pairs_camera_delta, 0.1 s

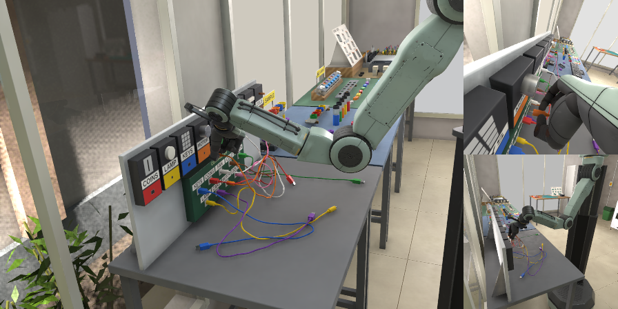R -43 9 1342, -26 82 51, 48 -35 80, 1, tips 19 40 129, 25 66 131, 8 54 75, -13 52 66. Base. Camera 1550, -8 -93 -36

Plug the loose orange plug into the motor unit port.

position x=-1 y=+0 z=+1 rotation rx=+0.0 ry=+0.7 rz=+1.0 grip=-1 thumb thumb_x=+1 thumb_y=+10 thumb_z=-4 index index_x=+2 index_y=-11 index_z=-7 middle middle_x=+0 middle_y=+0 middle_z=+0 ring ring_x=+0 ring_y=+0 ring_z=+1 | base forward=+0 left=+0 turn_left=+0.0
